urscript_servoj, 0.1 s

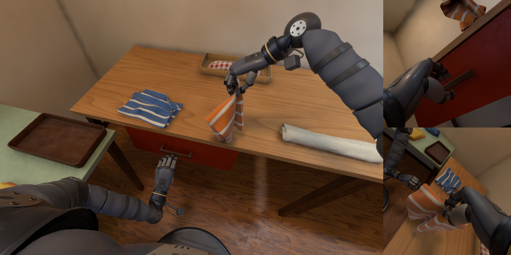R joints 79 22 -64 75 98 -79 -40, 573 -15 1049, -1 1 -100, -1 100 1, 0, tips 18 44 122, 22 60 125, 4 59 125, -12 55 122, -27 56 109. L joints 20 33 -97 74 -83 -92 139, 434 184 705, 91 0 -41, -41 0 -91, 36, tips 15 -22 124, 21 -72 125, 4 -73 125, -13 -73 122, -28 -75 110. Torso joints 703. Base. Head 15 52. Camera 123 19 1408, 60 16 -79, 26 -97 0
servoj([1.3781, 0.3799, -1.1168, 1.3125, 1.7191, -1.3857, -0.7010]) # right
rq_move(255) # right
set_thumb([0.018, 0.044, 0.122]) # right
set_index([0.022, 0.060, 0.125]) # right
set_middle([0.004, 0.059, 0.125]) # right
set_ring([-0.012, 0.055, 0.122]) # right
set_little([-0.027, 0.056, 0.109]) # right
servoj([0.3465, 0.5678, -1.7000, 1.2921, -1.4526, -1.6100, 2.4269]) # left
rq_move(159) # left
set_thumb([0.015, -0.022, 0.124]) # left
set_index([0.021, -0.072, 0.125]) # left
set_middle([0.004, -0.073, 0.125]) # left
set_ring([-0.013, -0.073, 0.122]) # left
set_little([-0.028, -0.075, 0.110]) # left
set_torso([0.703])
set_base([0.000, 0.000, 0.0000])
set_head([0.2606, 0.9070])

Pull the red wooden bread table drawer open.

set_thumb([0.019, 0.063, 0.112]) # right
set_index([0.021, 0.045, 0.119]) # right
set_middle([0.004, 0.052, 0.122]) # right
set_ring([-0.012, 0.055, 0.121]) # right
set_little([-0.027, 0.057, 0.109]) # right
servoj([0.3556, 0.5576, -1.6937, 1.2681, -1.4468, -1.5945, 2.4399]) # left
set_middle([0.004, -0.072, 0.125]) # left
set_base([0.000, 0.000, 0.0002])
